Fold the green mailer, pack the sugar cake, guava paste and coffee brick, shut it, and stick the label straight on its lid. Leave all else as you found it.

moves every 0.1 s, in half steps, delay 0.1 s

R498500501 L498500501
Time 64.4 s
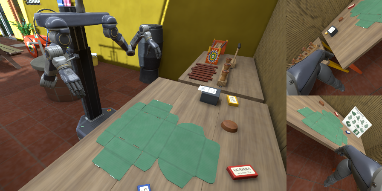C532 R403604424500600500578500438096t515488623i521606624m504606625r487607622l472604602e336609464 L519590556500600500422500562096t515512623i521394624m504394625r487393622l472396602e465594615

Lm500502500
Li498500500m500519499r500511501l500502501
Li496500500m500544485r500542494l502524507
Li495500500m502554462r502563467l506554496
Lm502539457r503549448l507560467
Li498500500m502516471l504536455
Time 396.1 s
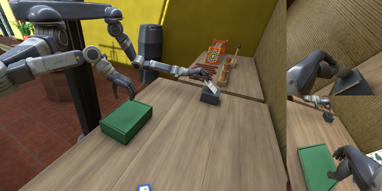C532 R475592393500600500600500508051t515514624i522580626m504579625r488580622l472582609e384548347 L608603466572552455456585528000t515459624i524449625m506447625r490457556l478458551e487594521

L494436505
L489436509503500503500
L487442506501500504500
L491464505
hold
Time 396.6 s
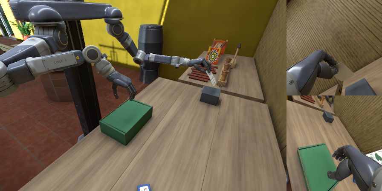C532 R475592393500600500600500508051t515514624i522580626m504579625r488580622l472582609e384548347 L606587467570556456453583529000t515459624i524449625m506447625r490457556l478458551e491586536

hold
hold
R519504485498490501500t500496500i499504500m500505500r500504500l500504500
R540510467498478504500t500488500i499512500m500513500r500512500l500509500 L496498501
R554514456498470507500t500480500i500520500m500520500r500520500l500514497
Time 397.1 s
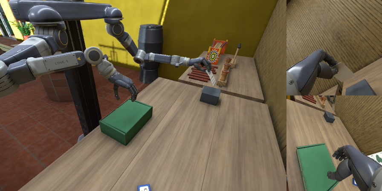C532 R478593391499600499599501514056t515511624i521583626m504583625r488583622l472586609e385548347 L605587467570556456453583529000t515459624i524449625m506447625r490457556l478458551e491586536

R558514450497468505500t500479499i500520498m500521500r500520500l500514494
R559514449497468505500l500512494
R559516449497468505500r500506499 Lt500494498i499504499m500503498
R559516449497466505500e568496504
R560516451497466505500
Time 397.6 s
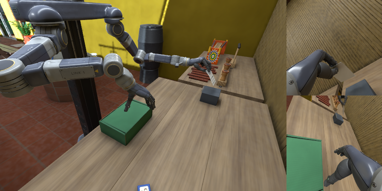C532 R495597377493600496590508543096t515489623i521603625m504606626r488606622l472604602e399547346 L605587467570556456453583529000t515459624i524448626m506447624r490457556l478458551e491586536

R561514448495468507500
R559514449495468507500
R553514454495470504500
R544512462497476503500
R525506477497486503500
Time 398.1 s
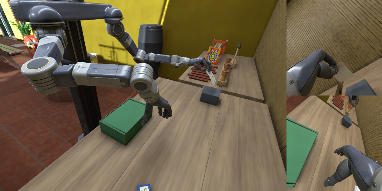C532 R511601363489599490572515568096t515488623i521603625m504606626r488607621l472604602e421546351 L606587467570556456453583529000t515459624i524449626m506447624r490457556l478458551e491586536

hold
R497498497499500498500
hold
R497500500
hold
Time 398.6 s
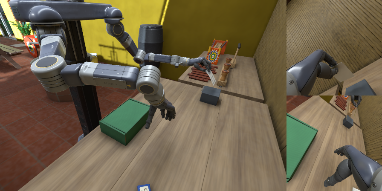C532 R513602361489599489569516570096t515488623i521603625m504606626r488607621l472604602e427546353 L605587467570556456453583529000t515459624i524449626m506447624r490457556l478458551e491586536

R498500501
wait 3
B496497500
B488490500
B477481501
L489490499502500499500 B468474501
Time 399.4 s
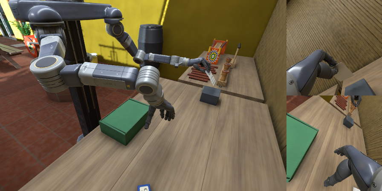C532 R511602361488599489569516570096t515488623i521603625m504606626r488607621l472604602e424546353 L604588467570556456452583529000t515459624i524449626m506447624r490457556l478458551e488586536

B461468501
L494496499 B457464501
B454461501
B454461501
B456463502
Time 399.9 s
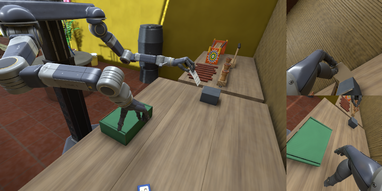C532 R479602357489599489569516571096t515488623i521603625m504606626r488607621l472604602e390546348 L571587463570556456452583530000t515459624i524449626m506447624r490457556l478458551e453586532

B460467501
B466473501
B474479501
B484486501
hold
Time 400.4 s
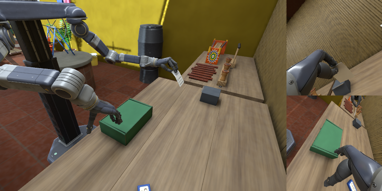C532 R456602354489599489569515571096t515488623i521603625m504606626r488607621l472604602e371546345 L548586460571556457453583529000t515459624i524449626m506447624r490457556l478458551e433586529

hold
hold
hold
hold
hold
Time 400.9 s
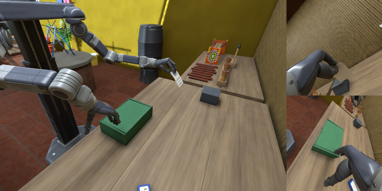C532 R456602354489599489569516571096t515488623i521603625m504606626r488607621l472604602e369546345 L547587460571556457452583529000t515459624i523449626m506447624r490457556l478458551e431586529

hold
hold
hold
hold
hold
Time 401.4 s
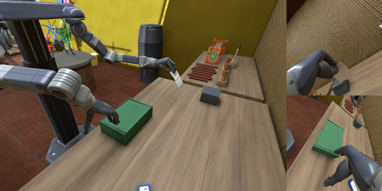C532 R455602354489599489569516571096t515488623i521603625m504606626r488607621l472604602e369546345 L546587460571556457452583529000t515459624i524449626m506447624r490457556l478458551e431586529

hold
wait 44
L471502477500498500500
L445504452
L430506436500498500500
L423508431503496500500
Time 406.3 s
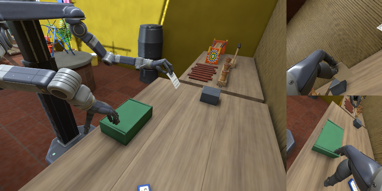C532 R455602354489599489569516571096t515488623i521603625m504606626r488607621l472604602e369546345 L539588454571556458452583529000t515459624i523449626m506447624r490457556l478458551e428589528

L422508430503496500500
L423508431500496500500
L423508431500496500500e454534453
L423508431501496502500e458526455
L423508431e456524453
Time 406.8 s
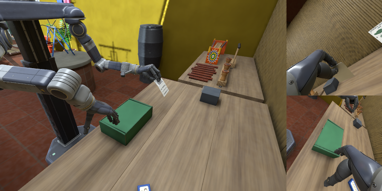C532 R455602354489599489569516571096t515488623i521603625m504606626r488607621l472604602e369546345 L517590434572557461450582528000t515459624i523449626m506447624r490457556l478458551e415599517

L423508431500496500500e460518458
L423508431502496499500e475512466
L423508431503496500500e488506473
L423508431e502502477
L423508431500498500500e516496479
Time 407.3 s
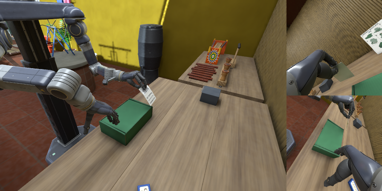C532 R455602354489599489569516571096t515488623i521603625m504606626r488607621l472604602e369546345 L496593414573558465449581527000t515459624i523449626m506447624r490457556l478458551e406603507

L423508431500496500500
L424508433500496500500
L430508436501498502500
L441506447501498502500
L464502472
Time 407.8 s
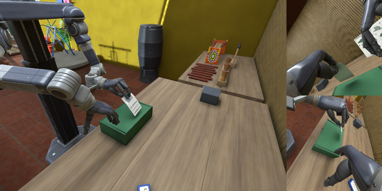C532 R455602353489599489569516571096t515488623i521603625m504606626r488607621l472604602e369546345 L476595396574558467448581526000t515459624i523449626m506447624r490457556l478458551e413602498

L488500492
L498500501500500500500
L500500503
hold
hold
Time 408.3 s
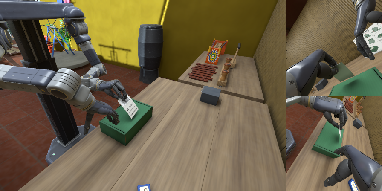C532 R455602354489599489569516571096t515488623i521603625m504606626r488607621l472604602e369546345 L473595393574559468447581526000t515459624i523449626m506447624r490457556l478458551e415601495

hold
hold
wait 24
Lt500495498m500502499
hold
hold
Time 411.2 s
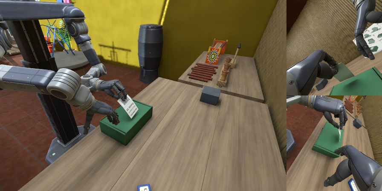C532 R455602353489599489569516571096t515488623i521603625m504606626r488607621l472604602e369546345 L473596393574559468447581526000t515460624i523449626m506447624r490457556l478458551e415601495

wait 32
Lt501495499
hold
hold
hold
hold
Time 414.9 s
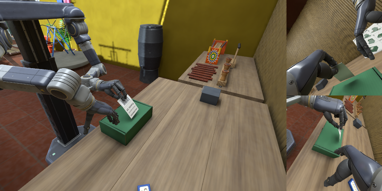C532 R455602353489599489569516571096t515488623i521603625m504606626r488607621l472604602e369546345 L473596393574559468447581526000t515460624i523449626m506447624r490457556l478458551e415601495

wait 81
L504504499494506505500
L509510498486514509500
L506518501489512506500t501494498i500503499
L500526503494506502500
L491530508
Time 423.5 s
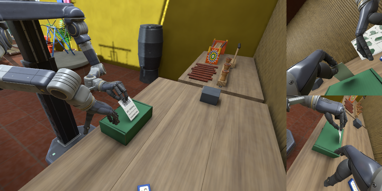C532 R455602354489599489569516571096t515488623i521603625m504606626r488607621l472604602e369546345 L474598392569559459446580525000t515460624i524449626m506447624r490457556l478458551e413602498

L482528510
L480528514
R501500504 L483528514
R512508521 L483528511
R522516539 L485530510499500498500
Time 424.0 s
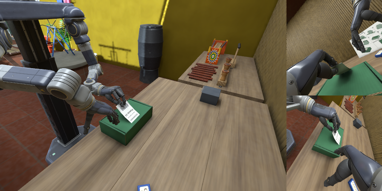C532 R455602354489599489569516571096t515488623i521603625m504606626r488607621l472604602e369546345 L471606395569559458446580524000t515460624i524449626m506447624r490457556l478458551e407603501

R525520547 L489530509496500495500
R525520544 L489530509494500492500
R514512527 L491528508493500488500
L491524505491500486500e510498502
R498498501 L494514502
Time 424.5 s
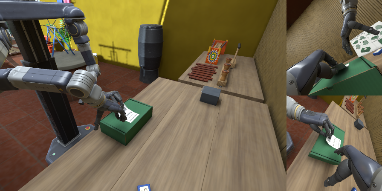C532 R461607363489599489569516571096t515488623i521603625m504606626r488607621l472604602e375549349 L468615397572553455451584521000t515460624i524449626m506447624r490457556l478458551e402604502

L497504503497500497500
hold
hold
hold
hold
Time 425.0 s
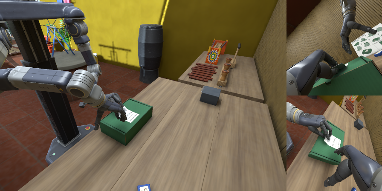C532 R461607363489599489569516571096t515488623i521603625m504606626r488607621l472604602e375549349 L467616397574549454454587518000t515460624i524449626m506447624r490457556l478458551e404604503

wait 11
Lt502494498m500503499
hold
hold
hold
hold
hold
hold
hold
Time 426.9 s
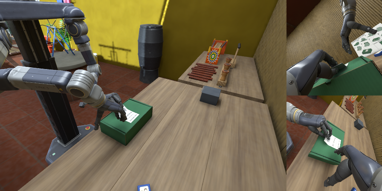C532 R461607363489599489569516571096t515488623i521603625m504606626r488607621l472604602e375549349 L467616397574549454454587518000t515460624i524449626m506447625r490457556l478458551e404604503

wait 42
Lt503495498
hold
hold
hold
hold
hold
hold
hold
hold
hold
hold
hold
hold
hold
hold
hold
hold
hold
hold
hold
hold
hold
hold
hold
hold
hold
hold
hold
Lt501494498m500504498
hold
hold
hold
hold
hold
hold
hold
hold
hold
hold
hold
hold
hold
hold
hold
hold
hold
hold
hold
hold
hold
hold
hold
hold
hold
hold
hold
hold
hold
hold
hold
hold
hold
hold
R514504533
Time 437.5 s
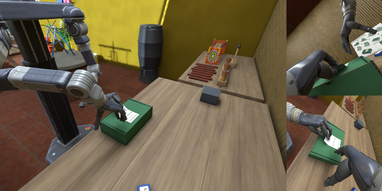C532 R461607363489599489569516571096t515488623i521603625m504606626r488607621l472604602e375549349 L467616397574549454454587518000t516460624i524449626m507447624r490457556l478458551e404604503

R528510562e532498520
R534516576e537498526
R534520570
R520530543
R504536515
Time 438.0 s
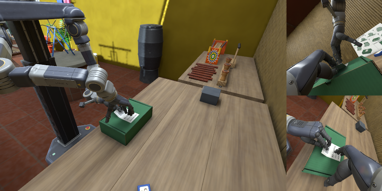C532 R469611379489599489568516571096t515488623i521603625m504606626r488607621l472604602e382549355 L467616397574549454454587518000t516460624i524449626m507447624r490457556l478458551e404604503

R498534501
R497528500
R494528499
Ri500504499m499503501
hold
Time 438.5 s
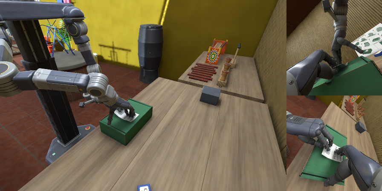C532 R470616380492599491569512571096t515488623i521603625m505604624r488607621l472604602e383553356 L467616397574549454454587518000t516460624i524449626m507447624r490457556l478458551e404604502

Ri501504498m499504501
Rm499505501
hold
Ri500500501m498506501
Rm498506502
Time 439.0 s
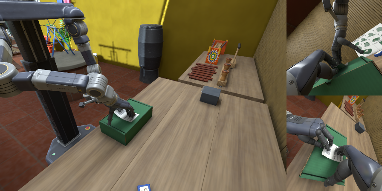C532 R470616380493599491569511571096t515488623i522607623m505604624r488607621l472604602e382554356 L467616397574549454454587518000t516460624i524449626m507447624r490457556l478458551e404604502

Rm498507502
hold
Ri500499500m498508501
Rm498509500
hold
Rm498510500 Lt502494499m499503499
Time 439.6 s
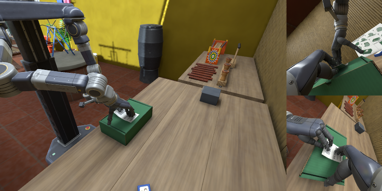C532 R469615380493599491569511571096t515488623i521606624m504604626r488607621l472604602e382554356 L467616397574549454454587518000t516460624i524449626m507447624r490457556l478458551e404604502

L500498500t501498499i499501499m500501499
Lt500501500i500499500m500499500
Rm497511499 L502496499499500498500t500502500i500498500m500498500
L500494500t500503500i500497500m500497500
L501496502499502498500t501504500i500496500m500496500
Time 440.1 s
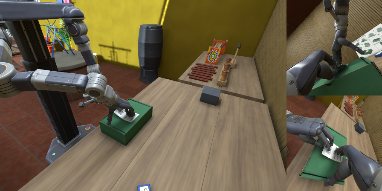C532 R469615380493599491569511571096t515488623i521606624m504605626r488607621l472604602e382554356 L467615397575548454455588518001t515462624i524447626m506446624r490457556l478458551e404604502

L501496502t500510500i500487500m500491500r500501502l500501501
Rm497512498 L500494500499500498500t500512500i500488500m500490501r500502506l501502506
L500494500t500511500r500501505l500501504
L498496501499500498500t500508499r500501503l500501502
Lr500502504l500500502
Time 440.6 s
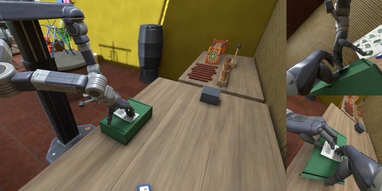C532 R469616380493599491569511572096t515488623i521606624m504605625r488607621l472604602e382554356 L467614397575546453456588517027t515476624i524434625m506434625r490459561l478460555e404604503

hold
Rm497512499 Lt500502500
Lr500500502l501500502
Lt500501501r500499501
Rm497513498 Lt500500501r500499501
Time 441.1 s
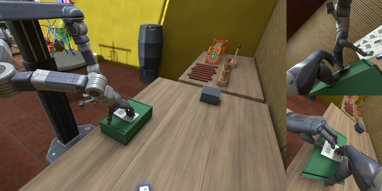C532 R469616380493599491569511572096t515488623i521606624m504606625r488607621l472604602e382554356 L467613397575545453457589517029t515478624i524434625m506434625r490461565l478460558e404604503

Ll500500501
hold
Lt500499500l500501501
Rm498512499
R498522501 Lt500498500
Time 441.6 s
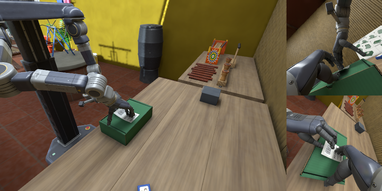C532 R469616380493599491569511571096t515488623i521606624m503607625r488607621l472604602e382554356 L467613397575546452457589517028t515477624i524434625m506434625r490460566l478461559e404604503

Lt500497500
Lt500497500
hold
L498500501
Rm498512499 L492500506
